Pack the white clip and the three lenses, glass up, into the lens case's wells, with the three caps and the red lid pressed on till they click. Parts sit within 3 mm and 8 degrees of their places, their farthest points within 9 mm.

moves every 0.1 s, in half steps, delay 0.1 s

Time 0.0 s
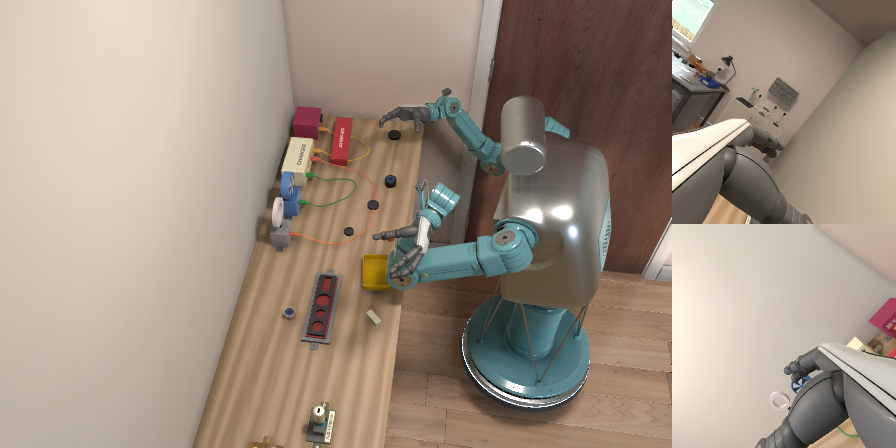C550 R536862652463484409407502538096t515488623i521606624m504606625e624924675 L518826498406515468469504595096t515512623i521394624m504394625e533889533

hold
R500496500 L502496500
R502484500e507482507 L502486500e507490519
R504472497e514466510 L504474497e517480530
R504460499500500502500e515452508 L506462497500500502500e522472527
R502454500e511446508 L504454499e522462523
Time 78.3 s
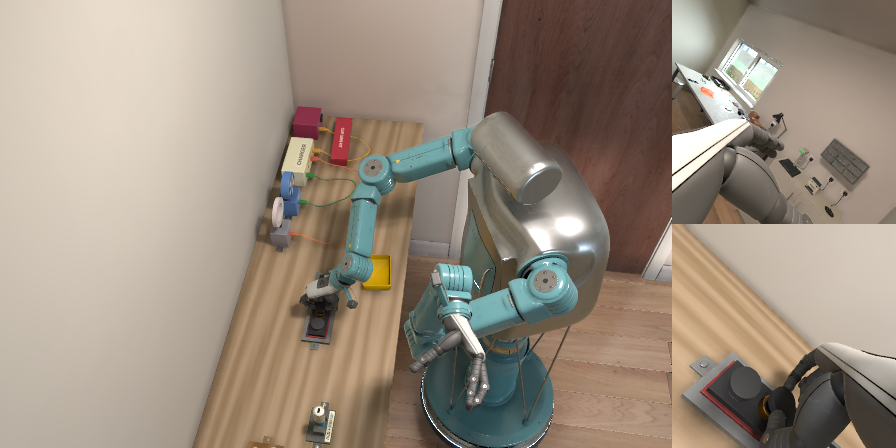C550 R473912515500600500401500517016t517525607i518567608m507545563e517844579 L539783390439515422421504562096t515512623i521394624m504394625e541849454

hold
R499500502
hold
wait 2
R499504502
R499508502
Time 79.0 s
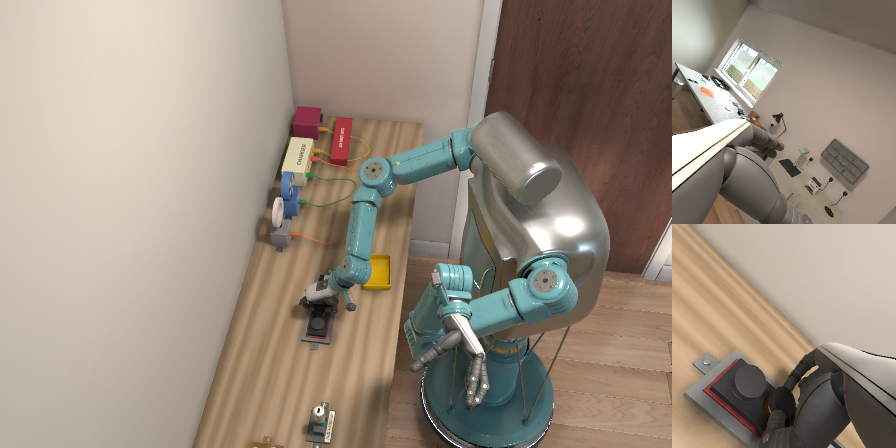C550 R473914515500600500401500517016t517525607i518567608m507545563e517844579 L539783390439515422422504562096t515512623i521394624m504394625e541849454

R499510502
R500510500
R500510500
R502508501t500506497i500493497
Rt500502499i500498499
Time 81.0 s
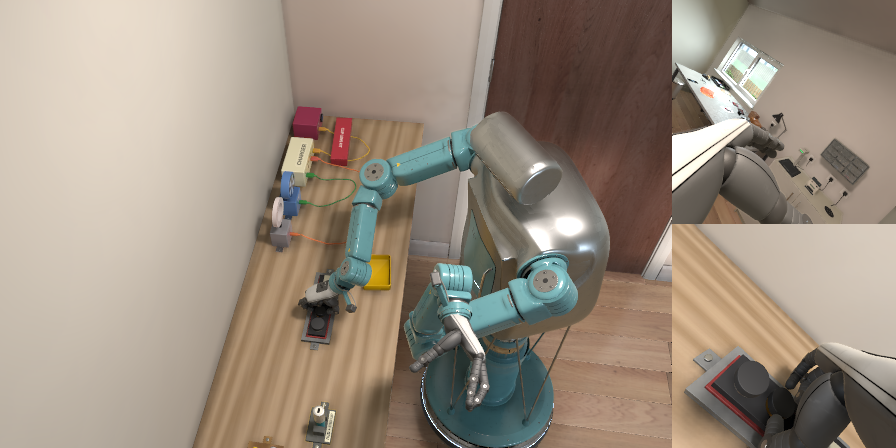C550 R473914515500600499401500516023t517520607i517573608m507544574e517845579 L539783390439515422422504562096t515512623i521394624m504394625e541849454

R472490498
R472496498
R478500499
R489504499
R498510499
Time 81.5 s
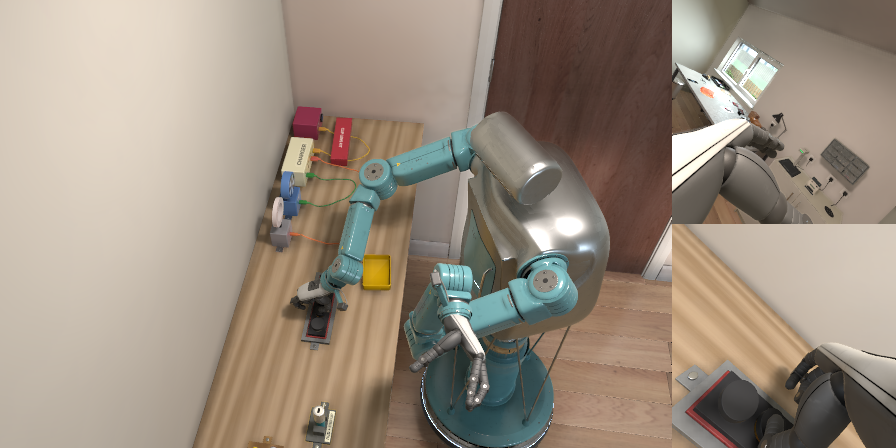C550 R467914515500600500401500517023t517520607i517573608m507544574e517844577 L539783390439515422422504562096t515512623i521394624m504394625e541849454

R503514499
R503516499
R502520501e502504495
R502526501t500500501e503506493
R501528503
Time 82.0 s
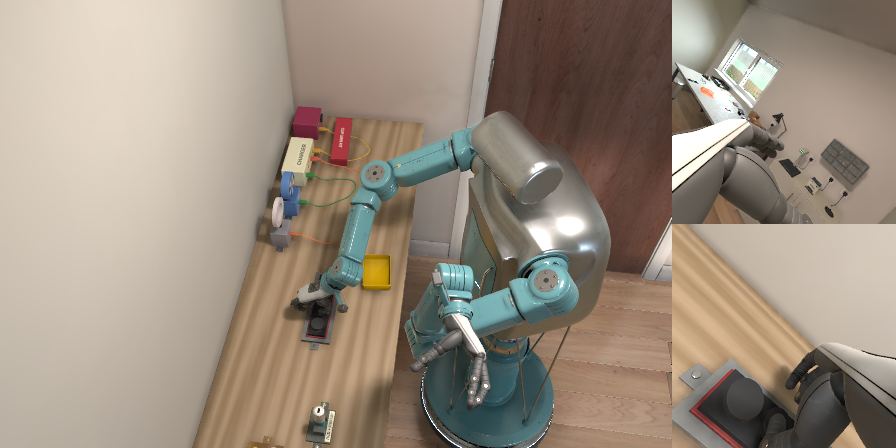C550 R467915514500600499401500516022t515522605i517573608m507544574e517844576 L539783390439515422421504562096t515512623i521394624m504394625e541849454

R502534505t501499502
hold
Rt503497503
hold
Rt504496504
R499530506
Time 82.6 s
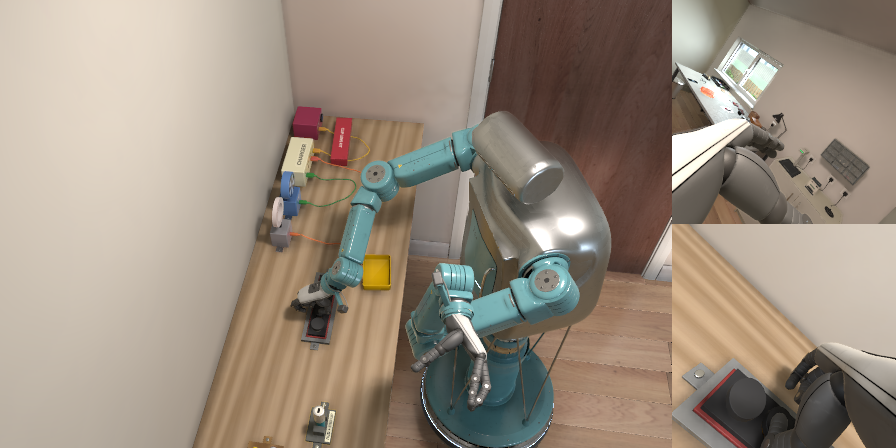C550 R467915514501600499401501516021t515522605i517573608m507544574e517845576 L540783390439515422422503562096t515512623i521394624m504394625e541849454

R499514506
R500494504t504496505
R501464503
R502442501
R502454501t499501499
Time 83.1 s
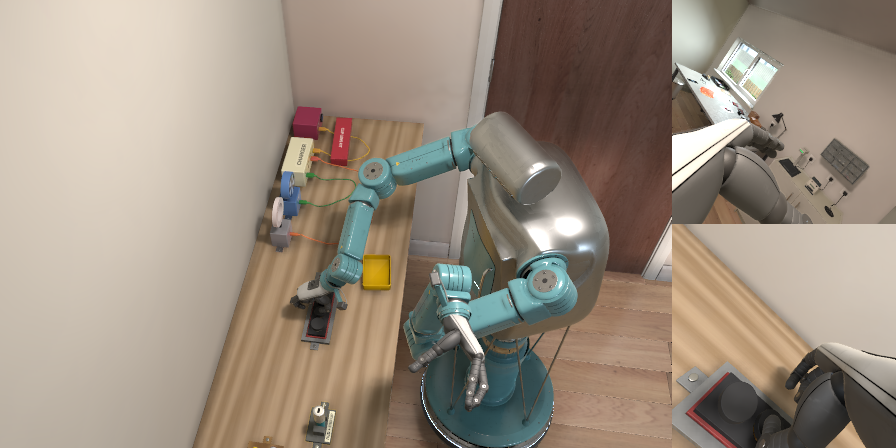C550 R467908515500600499401500516025t519518610i517573608m507544574e516842578 L539783390439515422422504562096t515512623i521394624m504394625e541849454

Rt498502497
hold
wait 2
Rt500499503i499504505m499500504
Rt500491513i500514514m499503521
Rt502479517i501525516m498524543
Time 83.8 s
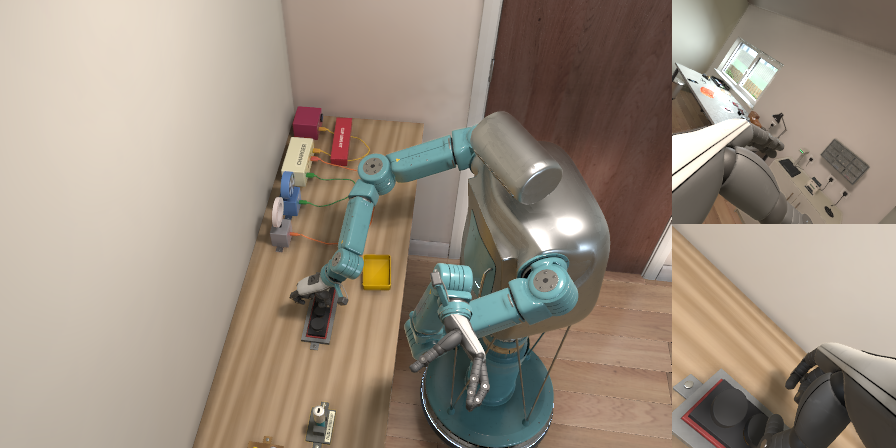C550 R467906515500600500401500517025t517520608i516575611m506543576e516841579 L539783390439515422421504562096t515512623i521394624m504394625e541849454

Rt497471513i505527510m498548545
Rt498476504m499558529
hold
Rt499495499i502502500m500521501
hold
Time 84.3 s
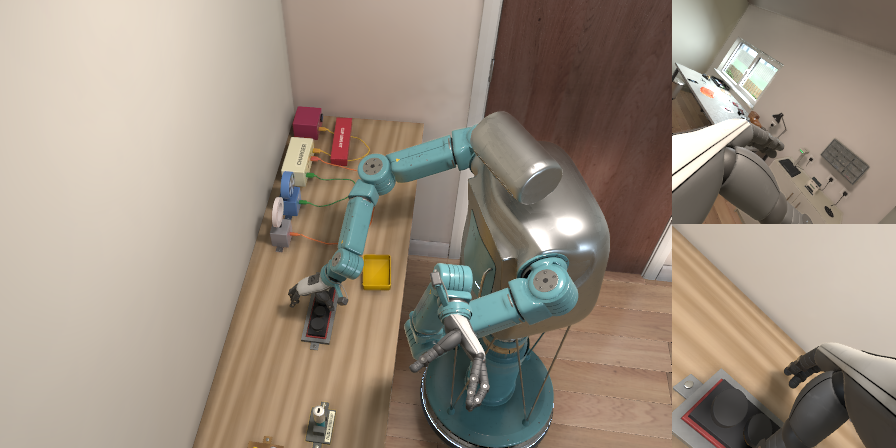C550 R468906515500600500401500517096t516489623i521605624m504602626e516841579 L539783390439515422422504562096t515512623i521394624m504394625e541849454

Rm500503500
hold
R500496500t500507502i500497501m500498500
R500480504t500513502i500492501m500492500e495482506
R500460513498500504500t500515501i500489500m500488499
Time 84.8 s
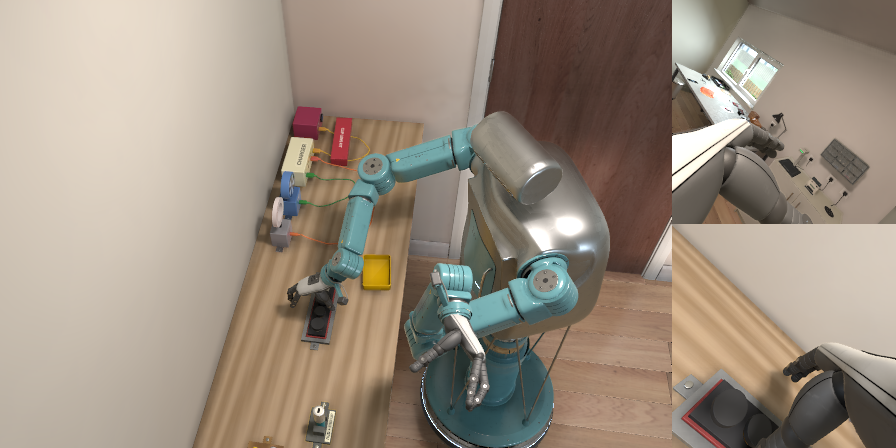C550 R467904515500600500401500517094t515494625i521600626m504604626e515839579 L539783390439515422422504562096t515512623i521394624m504394625e541849454

R507450538498500508500t500511500m500489500
R510450569498500514500t500507499i500496498m500489500
R513458592497498516500m500495500
R514468603497498516500i500496500m500495500e516478613
R515478610499498517500t500503500m500500499e526480611
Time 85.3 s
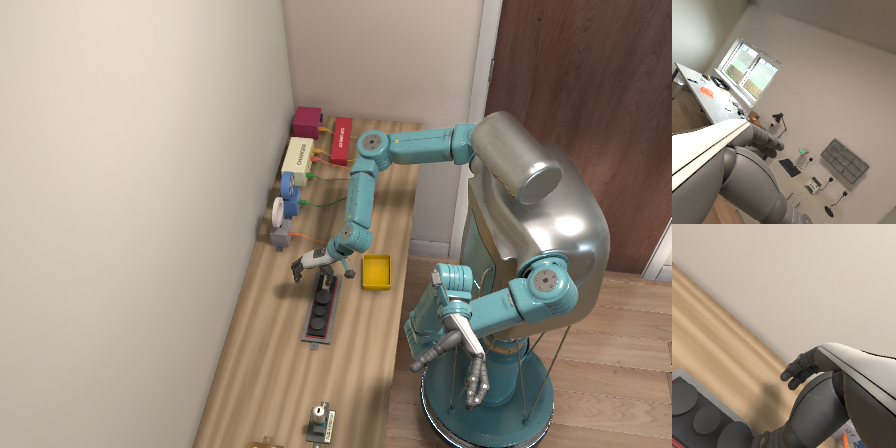C550 R470892537485599497402486515068t515506624i521590625m504589625e516833602 L539783390439515422422504562096t515512623i521394624m504394625e541849454

R515484610500498515500t500499500m500498500e538486610
R515490610500498513500t500499500e547490603
R515492610503500512500e554488597
R515494610504500511500e561488592
R514496610505498509500e570490587
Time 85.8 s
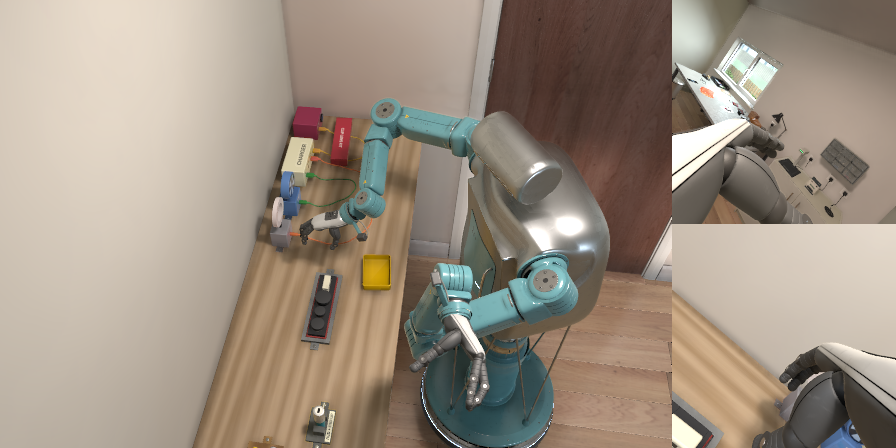C550 R473889564474596498404474514067t515506624i521588625m504588625e530830630 L539783390439515422422504562096t515512623i521394624m504394625e541849454

R513498611507498508500e575488581
R513500611507500508500e579482573
R514500610506500505500
R514500610507500503500
R513500611511500501500
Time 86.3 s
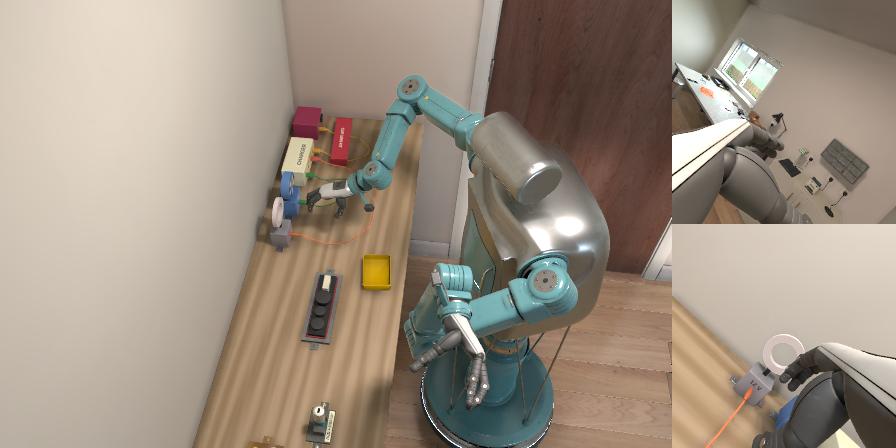C550 R477889594468595503406468511067t515506624i521588625m504588625e552826649 L539783390439515422422504562096t515512623i521394624m504394625e541849454

R513500611511500501500
R512500609510500498500
R511500611510502498500
R511500611509502495500
R513502611510502493500
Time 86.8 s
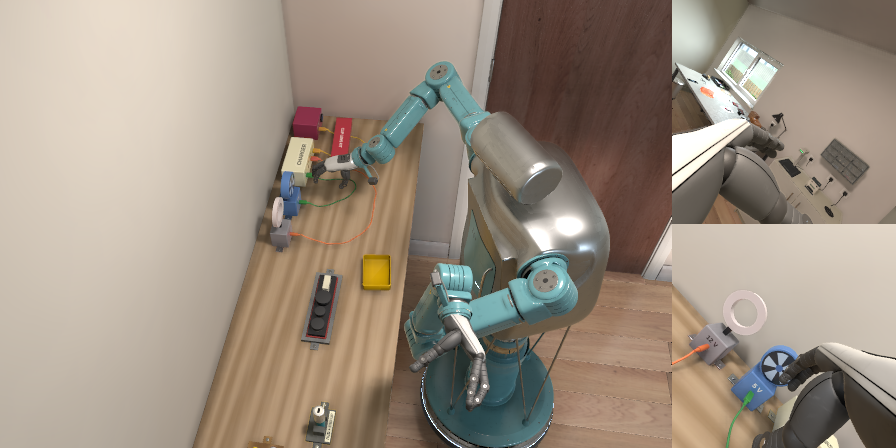C550 R481889628471595513405469509067t515506624i521588625m504588625e572822657 L539783390439515422422504562096t515512623i521394624m504394625e541849454

R511502611510502493500
R511502611508502493500
R512506609508502493500e535492505
R511506611508502493500e525498503
R511508611507502494500
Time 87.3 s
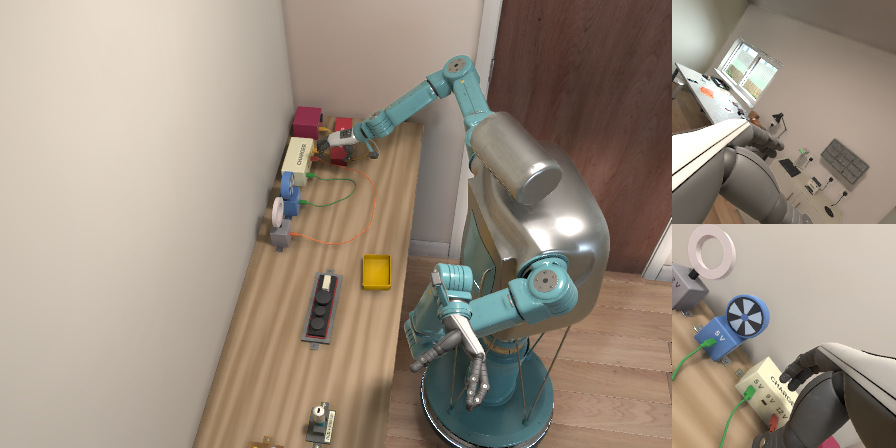C550 R484890655477595520404475508067t515506624i521588625m504588625e583819658 L539783390439515422422504562096t515512623i521394624m504394625e541849454

R512512609505502494500
R512518609506502492500
R510520603506500492500
R509520581
R506520558502500496500
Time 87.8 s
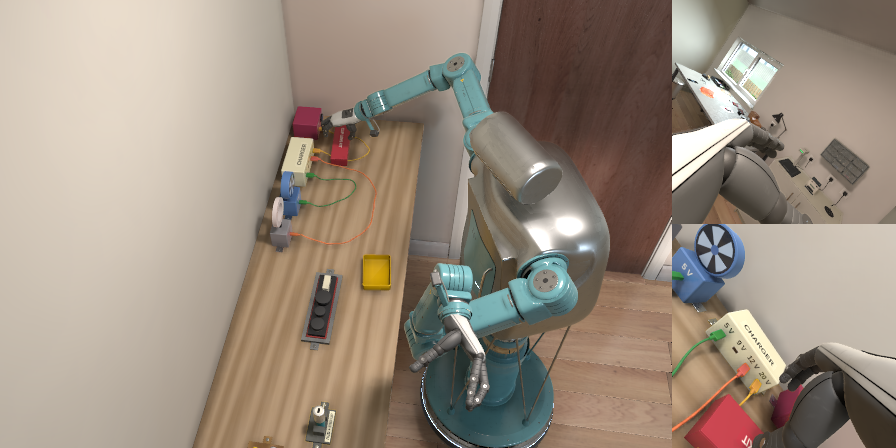C550 R487894682482596524402480508067t515506624i521588625m504588625e580817658 L539783390439515422422504562096t515512623i521394624m504394625e541849454

R505520546
R504520544
R503520541503500499500
R502524534
R504530526501500498500
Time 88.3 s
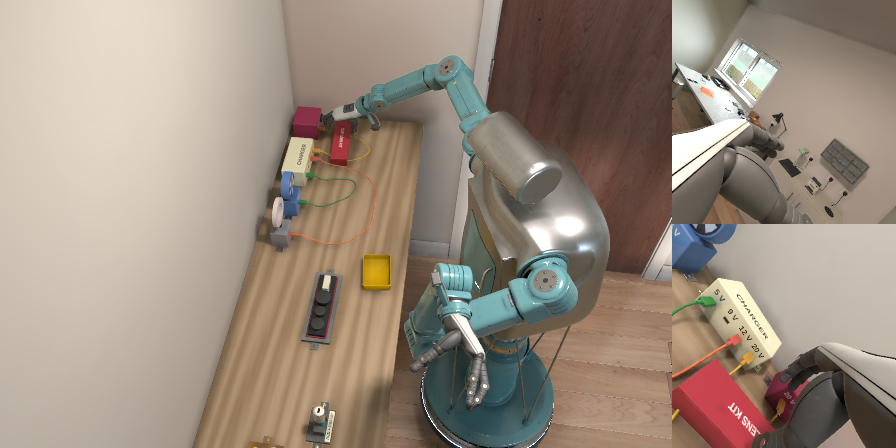C550 R488900693484595526402482508067t515506624i521588625m504588625e575819657 L539783390439515422422504562096t515512623i521394624m504394625e541849454

R503530523499500497500
R501526518e485522495 Le500500500
R498522508500498500500
R498508504
hold
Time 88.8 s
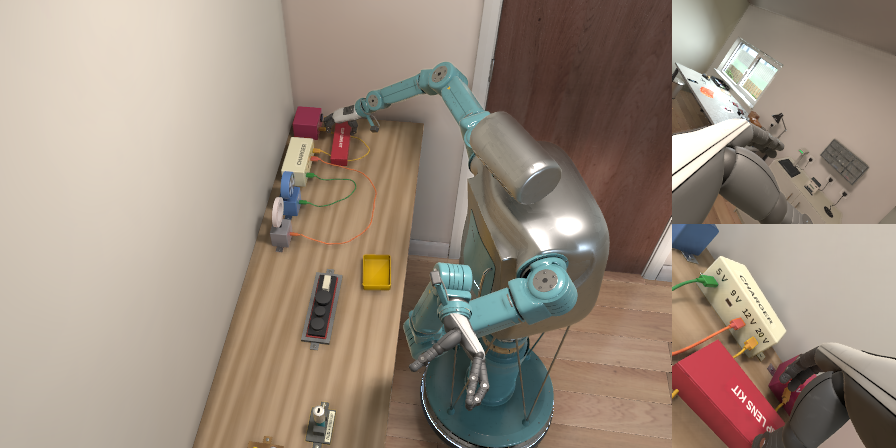C550 R489906697485595526402483508067t515506624i521588625m504588625e571824657 L539783390439515422421504562096t515512623i521394624m504394625e541849454

R497502501
hold
hold
hold
R500510500
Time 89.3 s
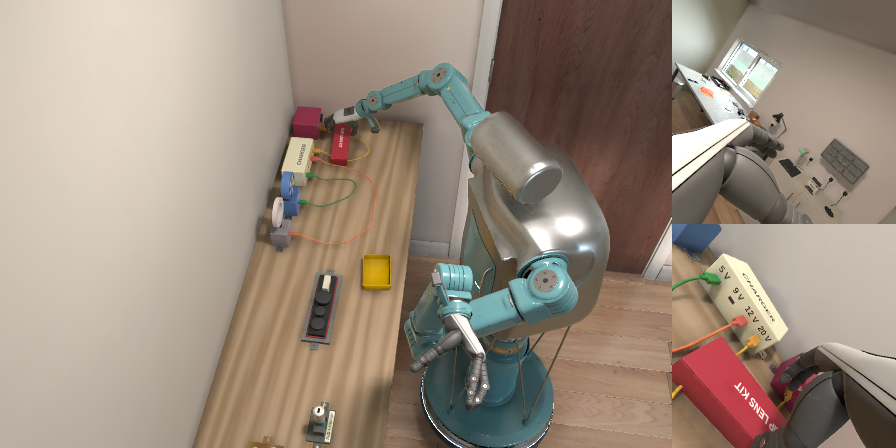C550 R488906697485596526402483508067t515506624i521588625m504588625e571824657 L539783390439515422422504562096t515512623i521394624m504394625e541849454

R501518498501502498500
R501514498
R501506498
hold
hold
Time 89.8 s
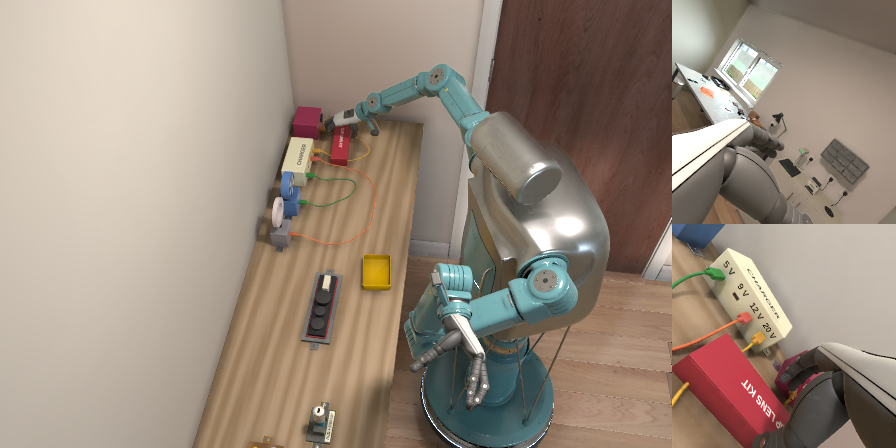C550 R489909696486596526402484509067t515506624i521588625m504588625e570824656 L539783390439515422422504562096t515512623i521394624m504394625e541849454

Rt500503500i500498500m500498500
Rt500506500i500495500m500495500
Ri500495500
Rt500505500i500495500m500495500
Rt500504500i500495500m500495500
Rt500504500i500495500m500495500
Rt500504500i500495500m500495500
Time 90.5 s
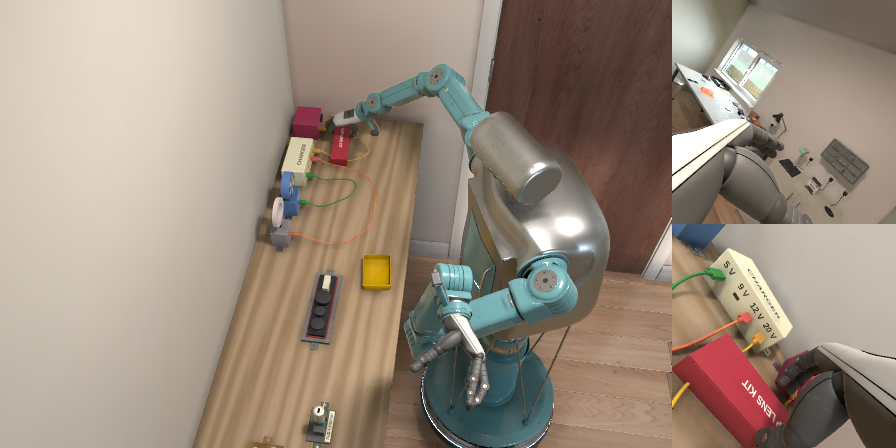C550 R489909696486596526402484509053t515513624i521581625m504580625e570824656 L539783390439515422422504562096t515512623i521394624m504394625e541849454

Rt500504500i500495500m500495500
Rt500504500i500495500m500495500
Rt500504500i500495500m500495500
Rt500504500i500495500m500495500
Rt500504500i500495500m500495500
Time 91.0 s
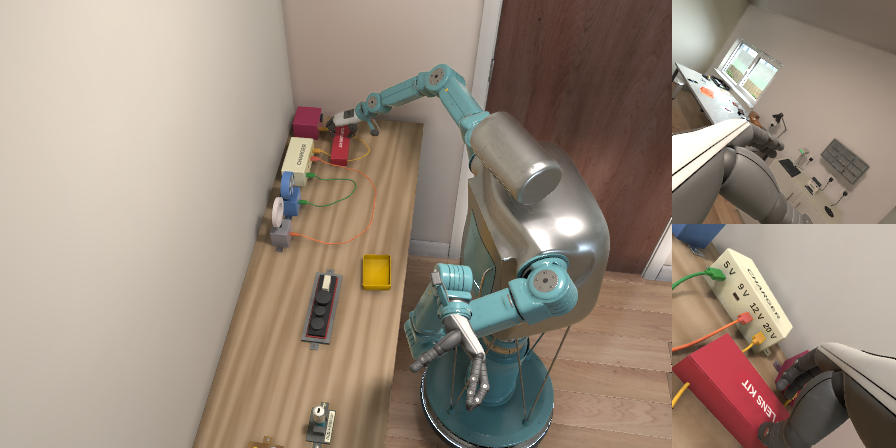C550 R489909696486596526402484509039t515519624i521573625m504573625e570824656 L539783390439515422422504562096t515512623i521394624m504394625e541849454

Rt500504500i500495500m500495500
Rt500504500i500495500m500495500
Rt500504500i500495500m500495500
Rt500504500i500495500m500495500
Rt500504500i500495500m500495500
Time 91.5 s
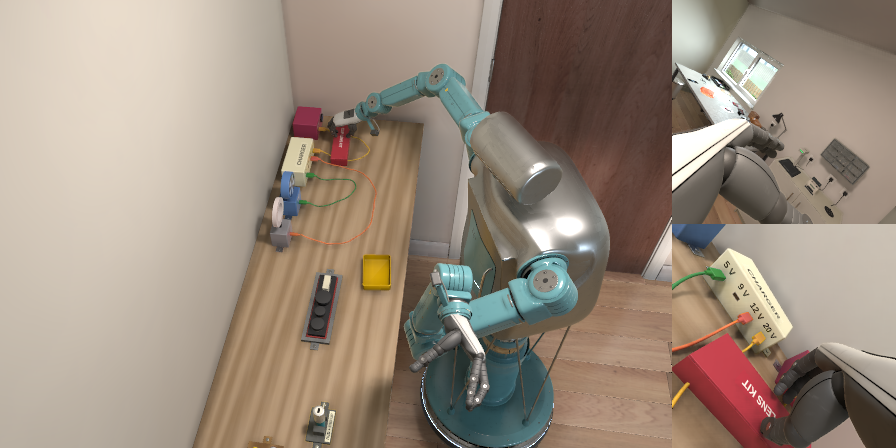C550 R489909696486596526402484509026t515524624i521565625m504565625e570824656 L539783390439515422422504562096t515512623i521394624m504394625e541849454

Rt500504500i500495500m500495500
Rt500504500i500495500m500495500
Rt500505500i500495500m500495500
Rt499505500i500494500m500495500
Rt499505500i500494500m500494500
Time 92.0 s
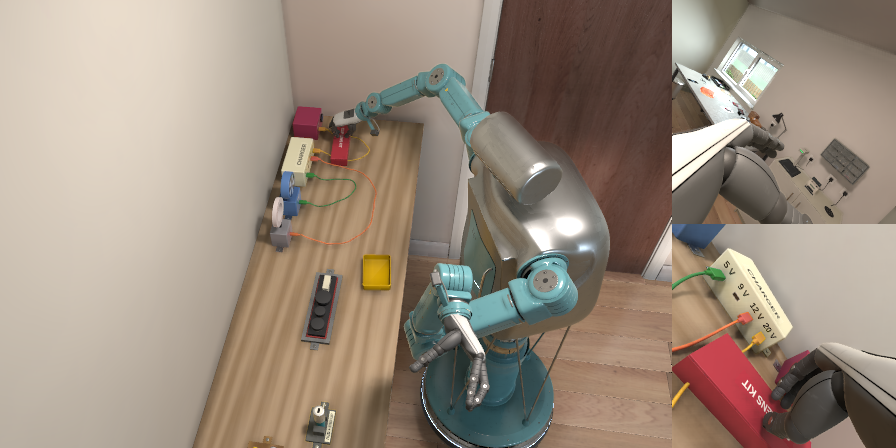C550 R489909696486596526402484509013t516530624i521558626m504558626e570824656 L539783390439515422422504562096t515512623i521394624m504394625e541849454

Rt500505500i500494500m500494500
Rt500505500i500495500
Rt500505500
Rt500505500
Rt500505500
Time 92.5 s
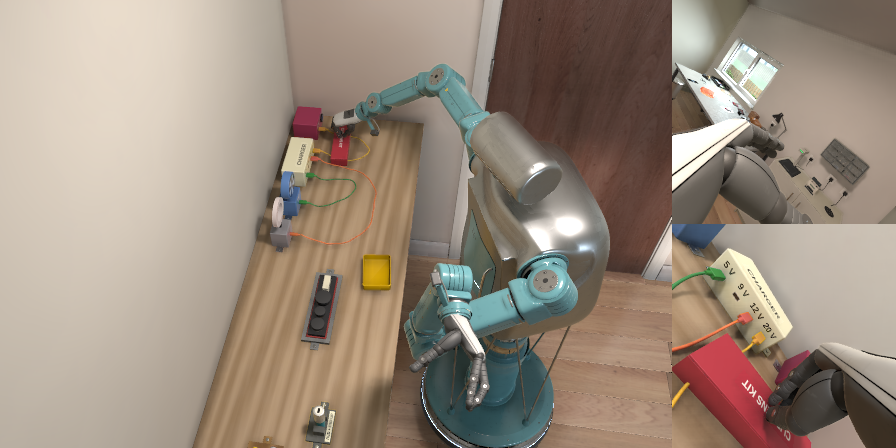C550 R489909696486596526402484509000t515538624i521551626m504551626e570824656 L539783390439515422422504562096t515512623i521394624m504394625e541849454

Rm500499500
Rt501507498i499495498m500497499
Rt501513495i499490496m500495498
Rt502516493i499489495m500495497
Rt501511496i499492497m500497498
Rt501504498i499497498m500500499
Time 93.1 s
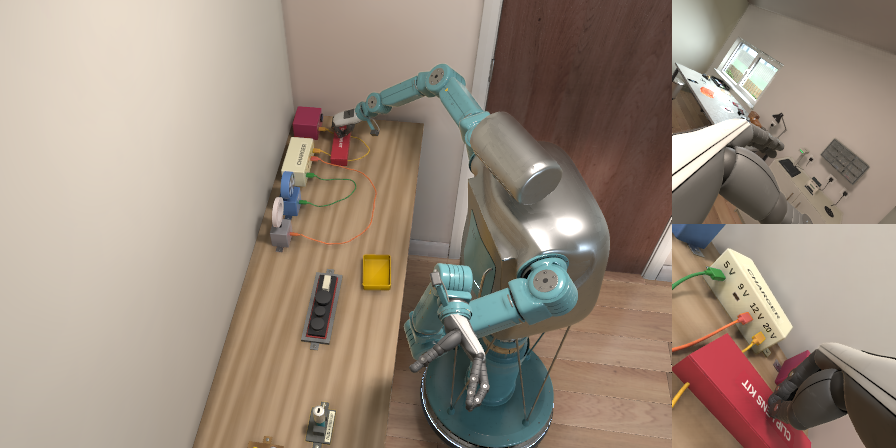C550 R489909696486596526402484509000t515543624i522550625m504548624e570824656 L539783390439515422422504562096t515512623i521394624m504394625e541849454

Rt501501499i500498499m500501500
R498498499499498497500t500495500i501504500m500506501
R498496499500500496500t500481502i501514502m500515502
R497494501499500493500t500469501i501535502m500532502
R499494502500502491500t500469500i500532500m500533500
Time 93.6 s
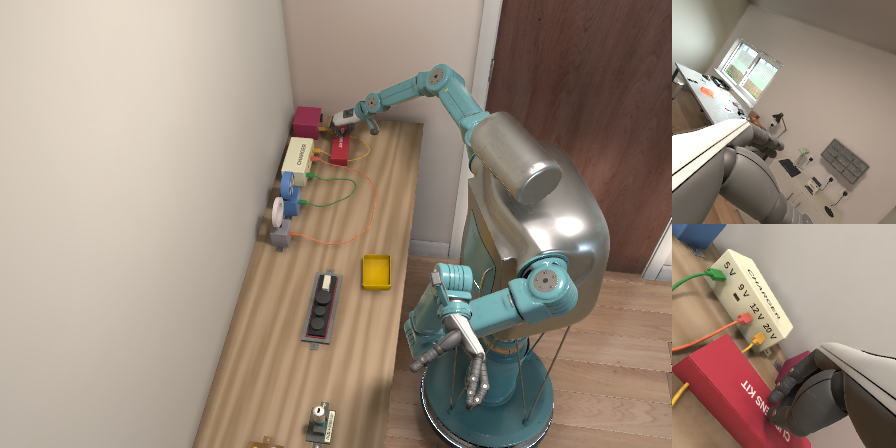C550 R488908697489596525401486508024t515526625i522565627m504564626e569824656 L539783390439515422422504562096t515512623i521394624m504394625e541849454

R499496502502502492500i499522498m500523499
R499498502502502492500i499509498
R497498501500502491500t501497500i499503499
R497500501500500491500
R500500500501500494500m500501500
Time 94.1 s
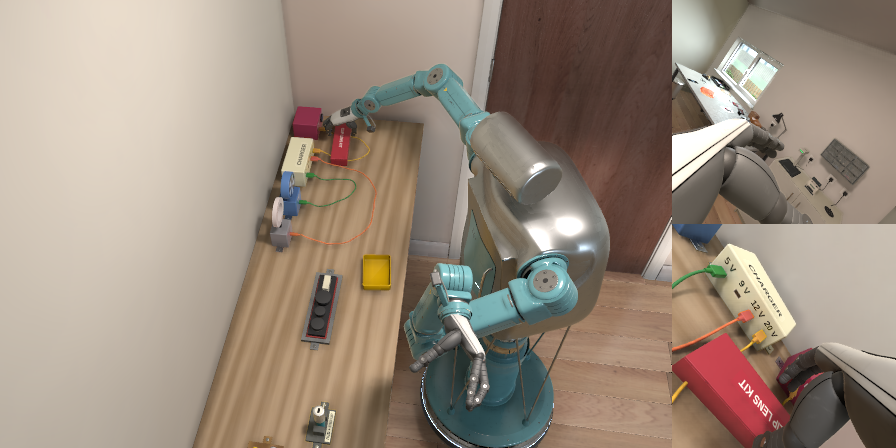C550 R488908697497597526401494509067t515506624i521587625m504587626e567824656 L539783390439515422422504562096t515512623i521394624m504394625e541849454

R500500500
hold
hold
R498510499
R500522500
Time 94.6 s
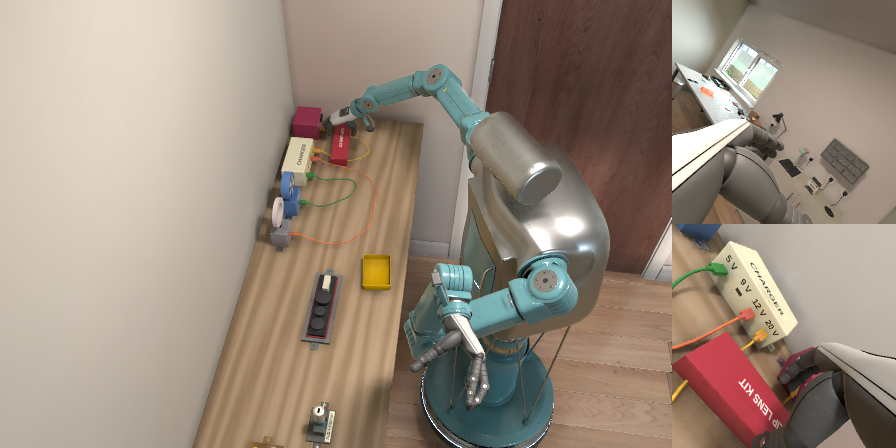C550 R488908697498596526401496509067t515506625i521587625m504588626e567824655 L539783390439515422422504562096t515512623i521394624m504394625e541849454

R500530500
R500532500t500502500i500498500m500497500
R500528500t500505500i500497500m500498500
R502520501t500502500i500498500
R500510500t500504500i500495500m500495500
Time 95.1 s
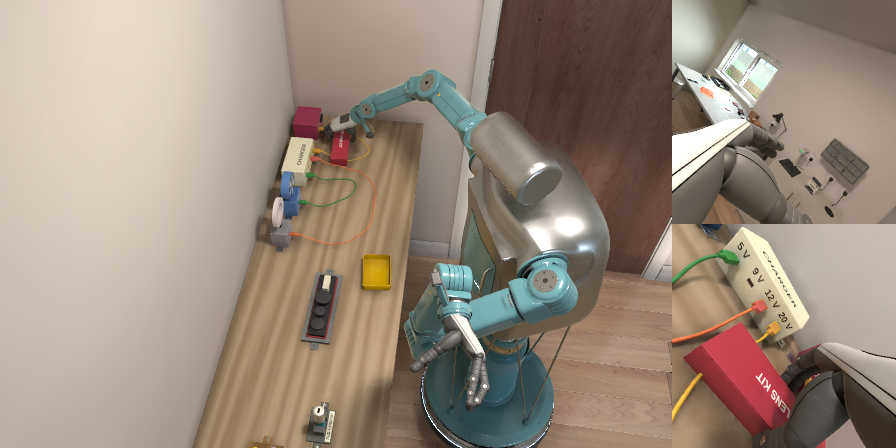C550 R488916697498596526401496509062t516509625i521585625m504586626e563828654 L539783390439515422422504562096t515512623i521394624m504394625e541849454

R500504500t500504500i500495500
R500502500i500495500m500495500
Rt499499500i500495500m500495500
Rt500506500i500496500m500498500
Rt501519498i500490499m500495499
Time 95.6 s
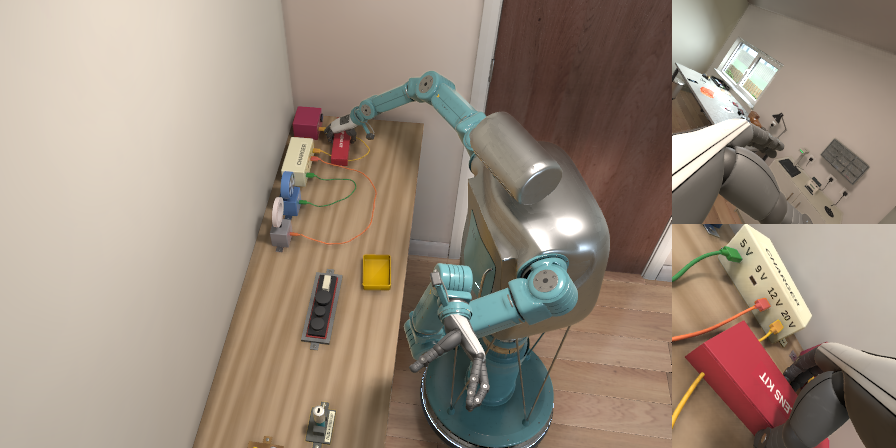C550 R488916697498596526401496509056t515510625i521580625m504580626e562828654 L539783390439515422422504562096t515512623i521394624m504394625e541849454

Rt502532494i500484497m500492498
Rt502533493i499481496m500490497
R500496500t502533492i499478496m500487497
R498478499
R500460496499500502500
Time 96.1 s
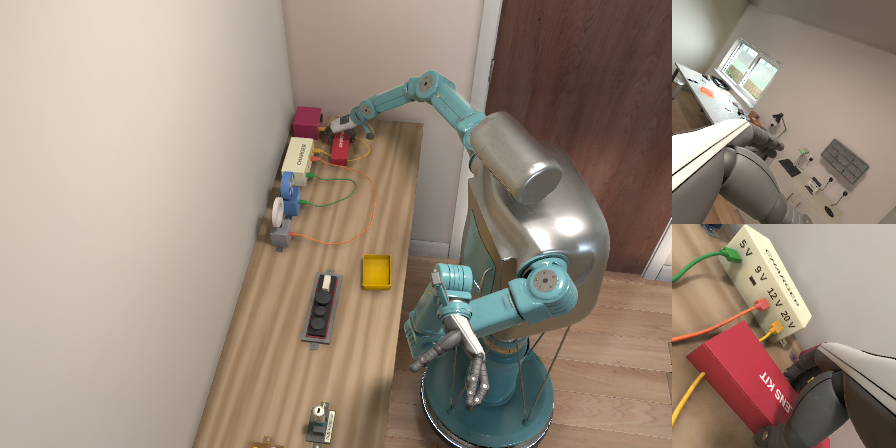C550 R488914697498596526401496509052t515513624i521580625m503580625e563827654 L539783390439515422422504562096t515512623i521394624m504394625e541849454

R501452487500500504500
R501452478500500504500
R498452475499500506500
R498450462500498509500
R498446437500498509500
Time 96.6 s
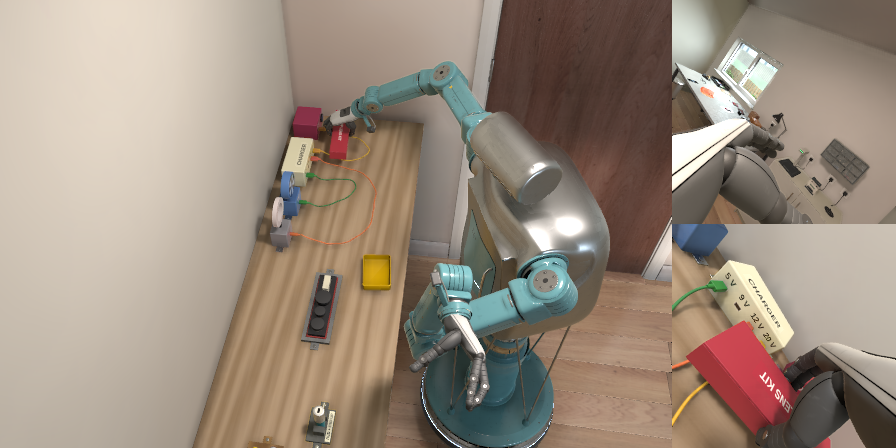C550 R488902690493596526401490509052t515513624i521580625m503580625e575823657 L539783390439515422421504562096t515512623i521394624m504394625e541849454

R495446419499498511500
R492454406499498513500
R492464397496498514500
R492472393494496513500
R493480391492496512500
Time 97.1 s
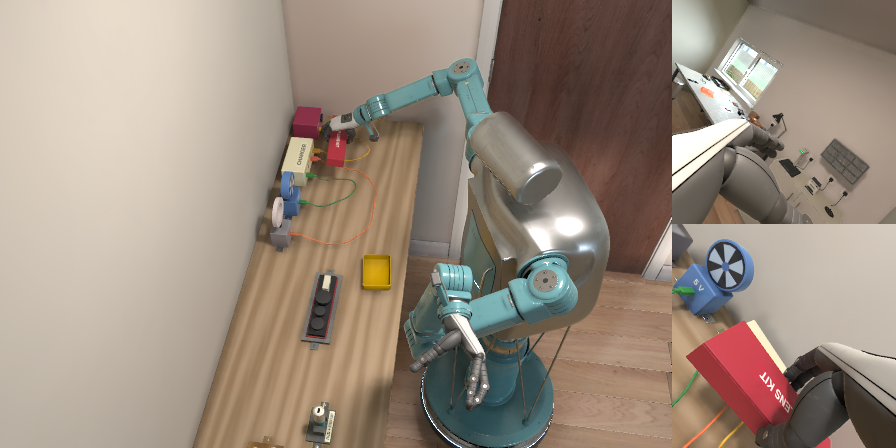C550 R486890665481595524402479507052t515513624i521580625m503580625e586822659 L539783390439515422421504562096t515512623i521394624m504394625e541849454

R493484389492498512500
R493488389491498509500
R491492390490498508500
R491496390490498508500
R491496390490496507500
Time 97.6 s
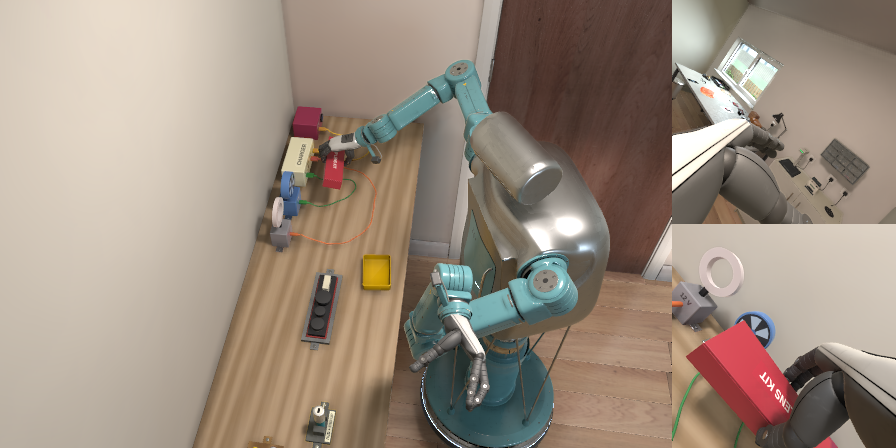C550 R483887635472595516405471507052t515513624i521580625m503580625e581823658 L539783390439515422421504562096t515512623i521394624m504394625e541849454

R491496390489496506500
R493500391489498504500
R491502390490500502500
R491500390491500500500
R489500389492500498500
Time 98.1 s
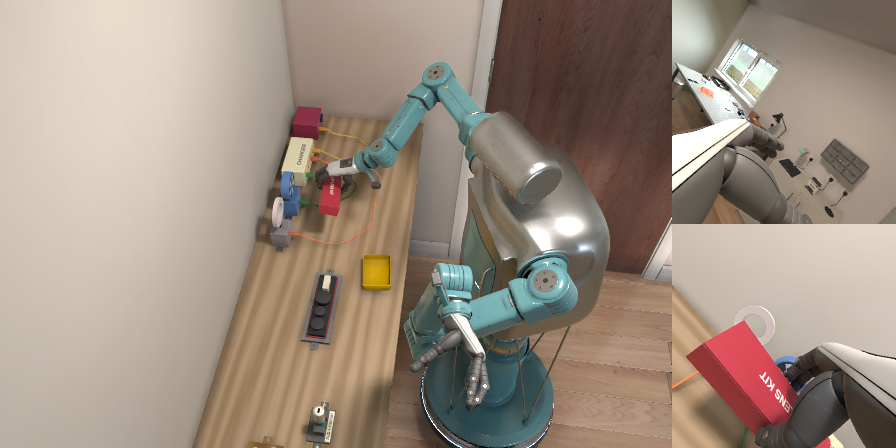C550 R481886605469595507406468509052t515513624i521580625m503580625e561822654 L539783390439515422421504562096t515512623i521394624m504394625e541849454

R492500388494500495500e398492449
R492500388494500493500e397488437
R489500389496502494500e399490427
R489504389499502493500e403498414
R489506389502502490500e409500401
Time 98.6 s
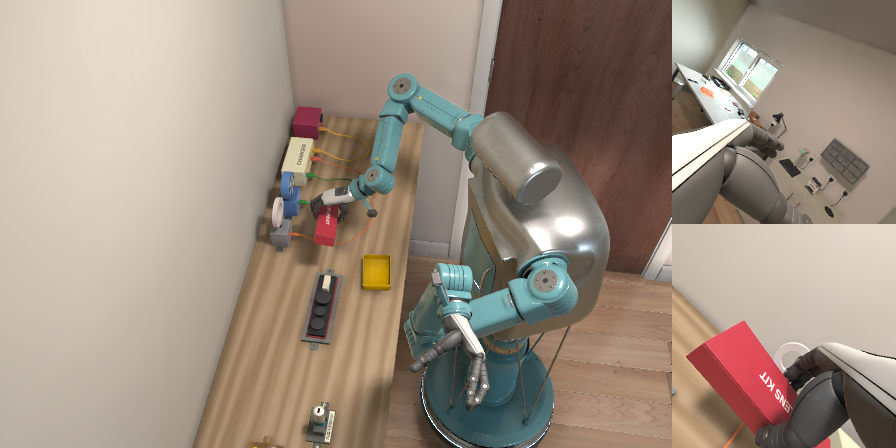C550 R478887575474596504404474511052t515513624i521580625m503580625e534820636 L539783390439515422421504562096t515512623i521394624m504394625e541849454

R488506387505502489500e417500394
R488510387506504487500e427502385
R488512387508504486500e440506382
R488514387511504485500e451510372
R489522389513504486500e464516367
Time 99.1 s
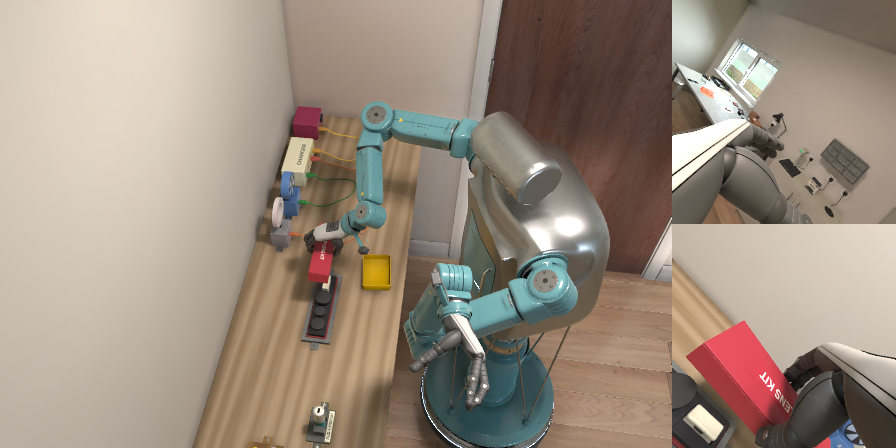C550 R475891542488598513402486514052t515513624i521580625m503580625e515822604 L539783390439515422421504562096t515512623i521394624m504394625e541849454

R490534392516504485500e477522362
R492542402516504485500
R494546427514504489500
R495544454512502492500
R497534479
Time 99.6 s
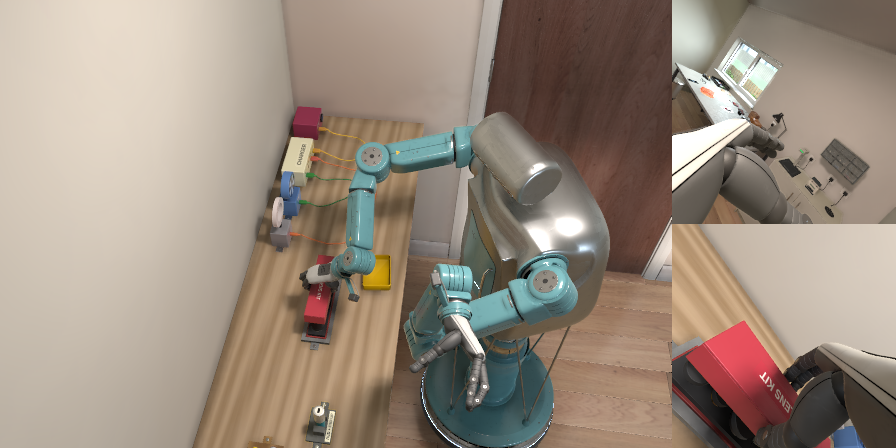C550 R474902522500596526401495516052t515513624i521580625m503580625e514829574 L539783390439515422421504562096t515512623i521394624m504394625e541849454

R499520493
hold
R500502500
hold
hold
R499504502
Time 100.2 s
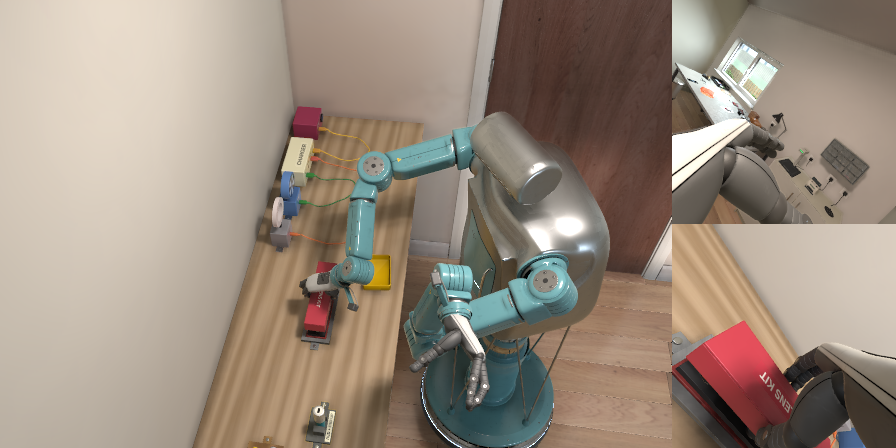C550 R474904522499597526401495516052t515513624i521580625m503580625e514831572 L539783390439515422422504562096t515512623i521394624m504394625e541849454

R499508502498500499500
R499512502
R498514499
R500516500
R500516500
